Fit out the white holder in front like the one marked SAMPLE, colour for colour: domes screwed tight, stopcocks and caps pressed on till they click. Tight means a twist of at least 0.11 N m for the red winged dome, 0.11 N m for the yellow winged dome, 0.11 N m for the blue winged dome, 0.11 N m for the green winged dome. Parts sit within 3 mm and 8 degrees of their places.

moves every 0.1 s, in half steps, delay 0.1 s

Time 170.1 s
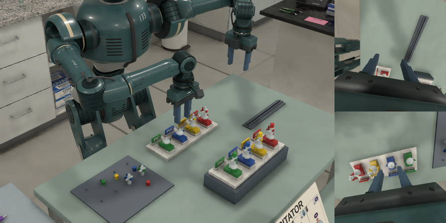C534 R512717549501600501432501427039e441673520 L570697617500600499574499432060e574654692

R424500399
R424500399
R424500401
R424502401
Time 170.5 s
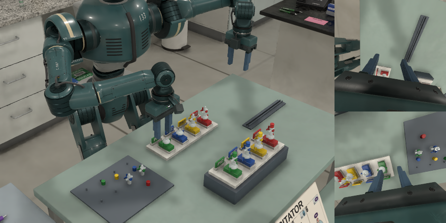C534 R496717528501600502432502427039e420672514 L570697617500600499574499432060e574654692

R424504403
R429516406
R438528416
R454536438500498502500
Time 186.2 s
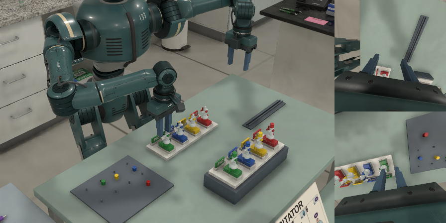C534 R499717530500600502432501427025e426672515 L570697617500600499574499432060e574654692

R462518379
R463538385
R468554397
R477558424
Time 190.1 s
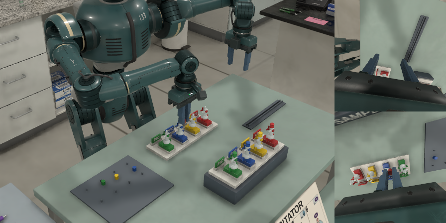C534 R520713551500600501432500427012e452670525 L570697617500600499574499432060e574654692

R562500607
R560500603
R557500597
R545502576
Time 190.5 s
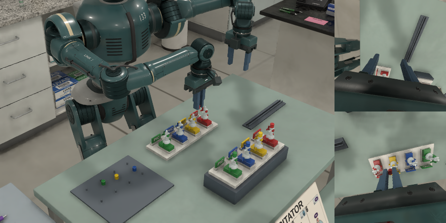C534 R534713572499600501432500427012e468668538 L570697617500600499574499432060e574654692

R531504555
R517508529
R507512509
R500512500
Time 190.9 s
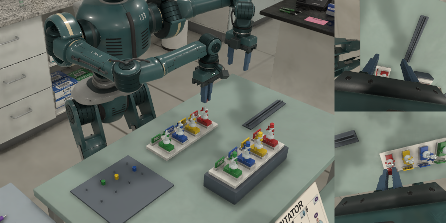C534 R538714580500600501432501427012e473669544 L570697617500600499574499432060e574654692

R500510498
R500506500
hold
hold
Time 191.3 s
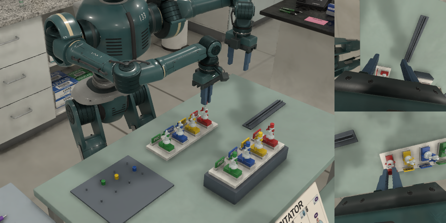C534 R538716580500600501432501427012e473669544 L570697617500600499574499432060e574654692

hold
R500508500
R500516502
R500520502
R500520502
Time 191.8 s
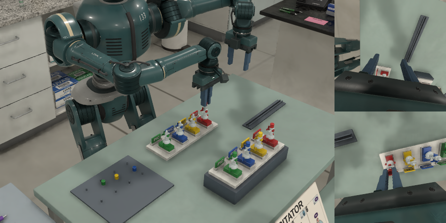C534 R538719580500600501432501427012e473671544 L570697617500600499574499432060e574654692

R500518500
R500516498
R500514498
R500516500
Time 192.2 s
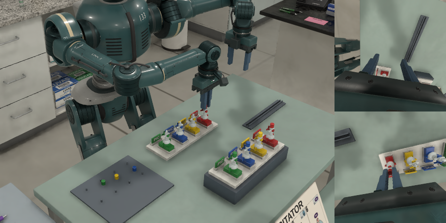C534 R538721580500600501432501427012e473672544 L570697617500600499574499432060e574654692

hold
hold
R500504500
R500494500
R500492500
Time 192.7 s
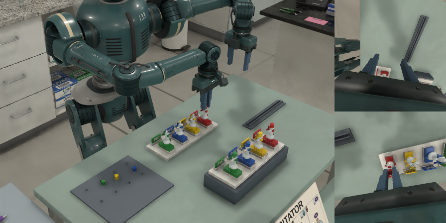C534 R538721580500600501432501427012e473672544 L570697617500600499574499432060e574654692

hold
hold
hold
R500502500
R500506500
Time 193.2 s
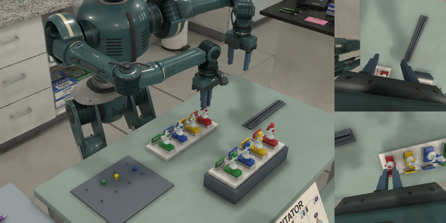C534 R538720580500600501432501427012e473671544 L570697617500600499574499432060e574654692

R500508500
R500506500500500500514
R500502500500500500512
hold
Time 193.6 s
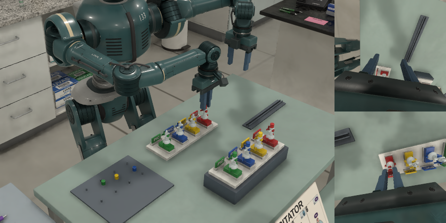C534 R538721580500600501432501427024e473672544 L570697617500600499574499432060e574654692

hold
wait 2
R500490500
R498478498
R489474489
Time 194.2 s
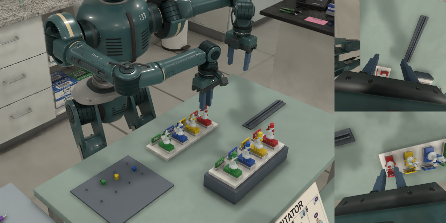C534 R538720580500600501432501427024e473672544 L570697617500600499574499432060e574654692

R475478472
R449488447
R426496423
R413500410
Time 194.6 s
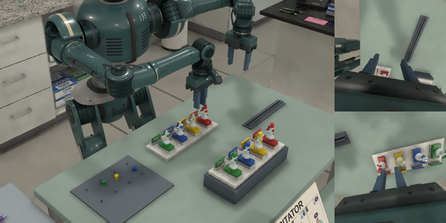C534 R528716570500600501432501427024e463670533 L570697617500600499574499432060e574654692

R409500406
R404502403
R404502403
R404500403
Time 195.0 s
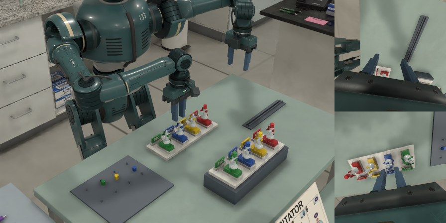C534 R508716550501600501432501427024e440671519 L570697617500600499574499432060e574654692

R406500402
R406500402
R407502404
R405512405
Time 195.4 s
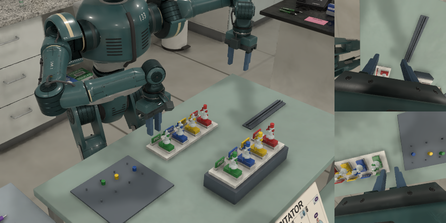C534 R488716530501600501432501427024e415671514 L570697617500600499574499432060e574654692

R407526404
R413544410
R422558419
R442558441
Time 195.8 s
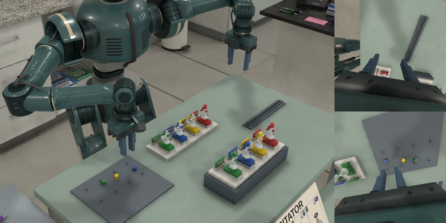C534 R469725511500600501432501427024e394673516 L570697617500600499574499432060e574654692

R464550463
R484538483
R495528494
R502516500
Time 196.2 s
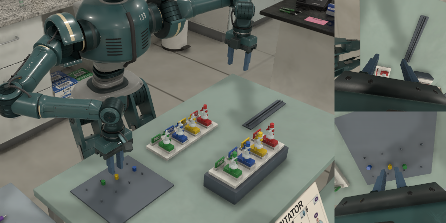C534 R464733506500600501432501427024e390675517 L570697617500600499574499432060e574654692

hold
hold
R500500500
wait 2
R500504500
R502508500
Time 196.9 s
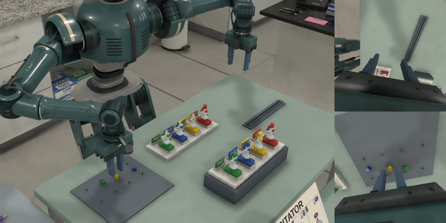C534 R464734506500600501432501427024e390676517 L570697617500600499574499432060e574654692

R502518502
R502526502500500500491
R500522500
R500512498
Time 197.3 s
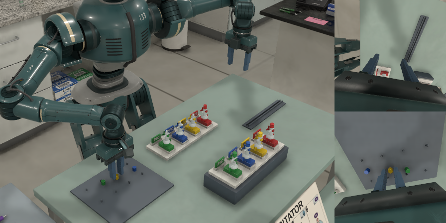C534 R464739506500600501432501427015e391678518 L570697617500600499574499432060e574654692

hold
hold
R500500502500500500495
hold
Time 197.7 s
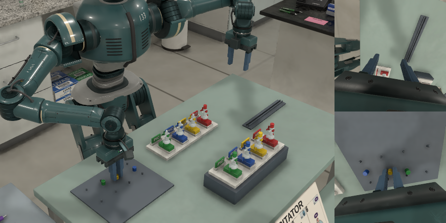C534 R464739506500600501432501427012e391678518 L570697617500600499574499432060e574654692

hold
hold
R502484504500500500494
R511462511500500500494
R533424531500500500494
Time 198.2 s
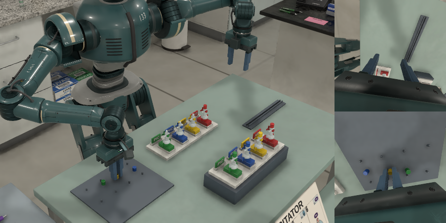C534 R464738507500600501432501427012e391678518 L570697617500600499574499432060e574654692

R557394555
R576392577
R587416590
R593454594
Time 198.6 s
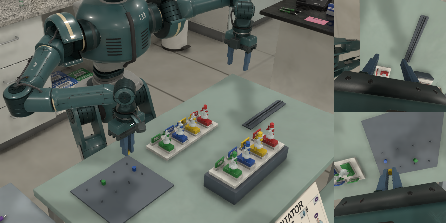C534 R475719517500600501432501427012e401672515 L570697617500600499574499432060e574654692

R595482593e613490503
R595498593
R595500595500500498500
R595500595
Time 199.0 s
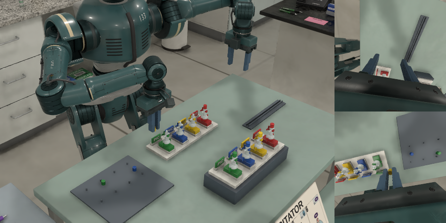C534 R498713539499600501432500427012e432670516 L570697617500600499574499432060e574654692

R593500596
R591500592
R585500586
R567502568
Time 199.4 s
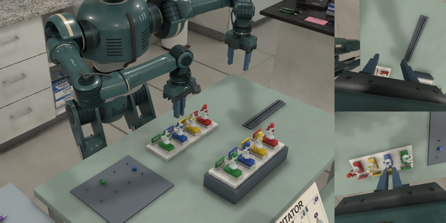C534 R516713556500600501432500427012e450670524 L570697617500600499574499432060e574654692

R547504548
R526508524
R511512507
R502512500
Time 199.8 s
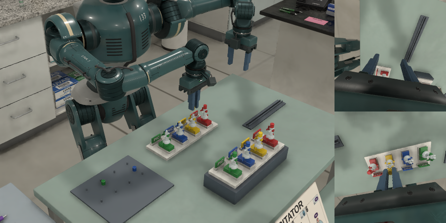C534 R527714567500600501432500427012e462669532 L570697617500600499574499432060e574654692

R498510500
R498506500
hold
hold
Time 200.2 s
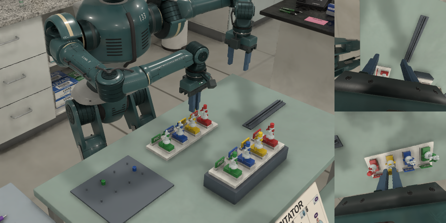C534 R527716567500600501432501427012e462670532 L570697617500600499574499432060e574654692

R507500493500500498500
R517500484498500496500
R537502466491500493500
R556506451487500487500
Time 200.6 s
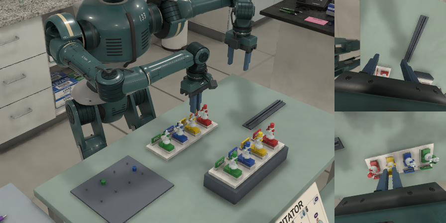C534 R529716565502600499432501427012e462669533 L570697617500600499574499432060e574654692

R563524444487500485500
R561546446489500485500
R543564462491500489500
R524570480
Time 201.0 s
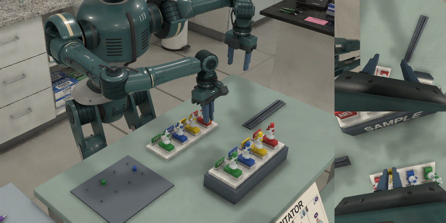C534 R542723553511599490432501427012e465671535 L570697617500600499574499432060e574654692

R510566495498500496500
R502556500
R500540500
R500528498
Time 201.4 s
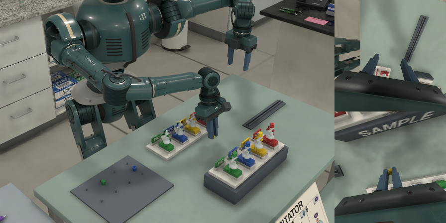C534 R543736552513598488432501427012e465677536 L570697617500600499574499432060e574654692

R500516500
hold
R500502500
hold
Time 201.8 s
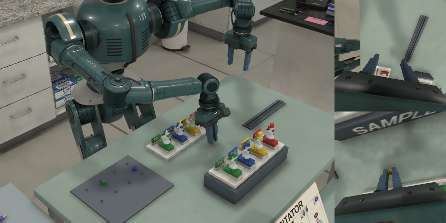C534 R543739552513598488432501427012e465678537 L570697617500600499574499432060e574654692

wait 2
R498506502502500504500
R498514504505500506500
R498514502
R500510502
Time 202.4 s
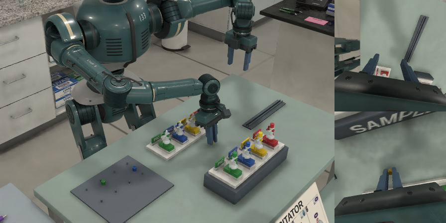C534 R543741552511599490432500427012e466679538 L570697617500600499574499432060e574654692

R500510500
R500512500
hold
R500514500
hold
R500514500500500502515
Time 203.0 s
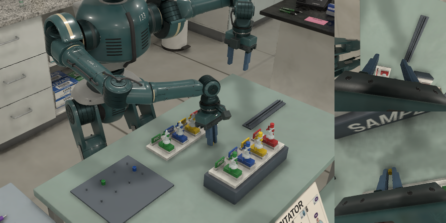C534 R543741552511599490432501427012e466679538 L570697617500600499574499432060e574654692

R500514500500500502511
R500510500500500500500
hold
hold
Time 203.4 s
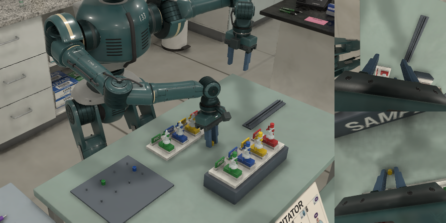C534 R543742552511599490432500427022e466680538 L570697617500600499574499432060e574654692

hold
R500488500
R500472500502500502503
R502456498507500507500
R500456500511500513500
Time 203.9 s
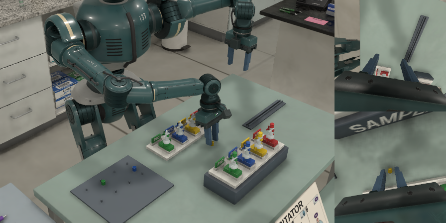C534 R543738552510599492432500427025e466679538 L570697617500600499574499432060e574654692

R500476500511500515500
R500500498511500513500
R500512500
R500510500502500504500
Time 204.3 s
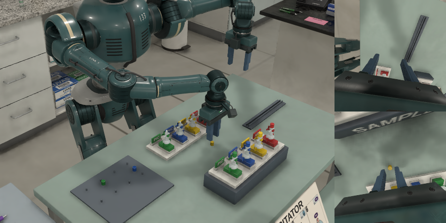C534 R543735552500600500432500427025e469676541 L570697617500600499574499432060e574654692

R500506502
hold
hold
R500500498
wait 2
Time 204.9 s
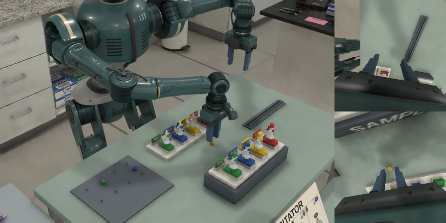C534 R543735552499600500432500427025e470676541 L570697617500600499574499432060e574654692

R500504500502500498500
R500510500
R500522500
R500528502500500500490
R500524502
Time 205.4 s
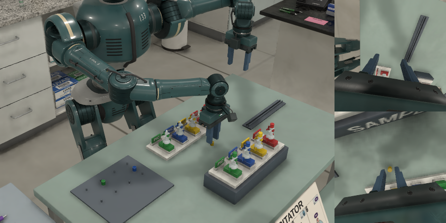C534 R543739552500600501432501427025e469678541 L570697617500600499574499432060e574654692

R500514500
hold
hold
R500500500500500498489
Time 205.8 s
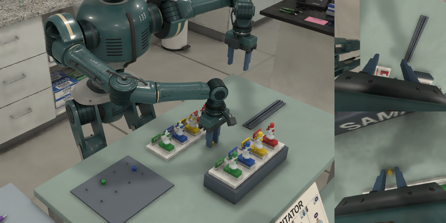C534 R543741552500600501432501427021e469679542 L570697617500600499574499432060e574654692

hold
R500500500500500500500
hold
hold
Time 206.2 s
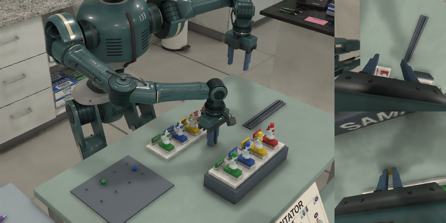C534 R543741552501600501432501427012e469679541 L570697617500600499574499432060e574654692

R498484502500500500494
R493462507500500500494
R478424520500500500494
R459394534
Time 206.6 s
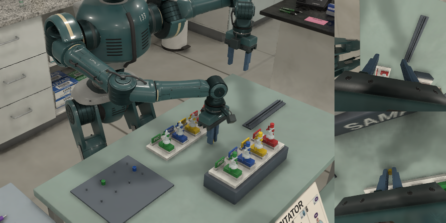C534 R542736553501600501432501427012e468676539 L570697617500600499574499432060e574654692

R442386548
R433404557500500500500
R442444550
R461482534500500502500e489504491
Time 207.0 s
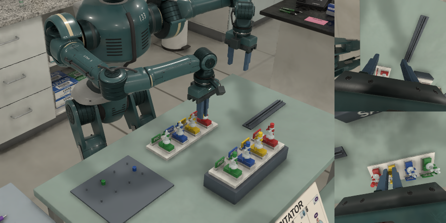C534 R530714564502600500432502427012e462668532 L570697617500600499574499432060e574654692

R480506518
R493512507
R498512500
R500510500
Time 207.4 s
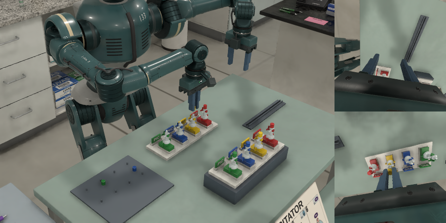C534 R527715567501600501432501427012e461670532 L570697617500600499574499432060e574654692

R500506500
hold
hold
R500508502
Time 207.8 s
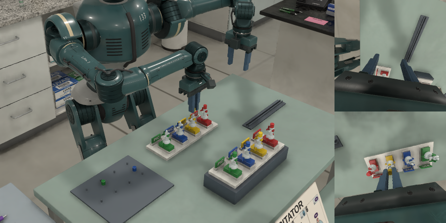C534 R527716567501600501432501427012e461671532 L570697617500600499574499432060e574654692

R500516504498500502500
R500520504
R500520502
R500518500
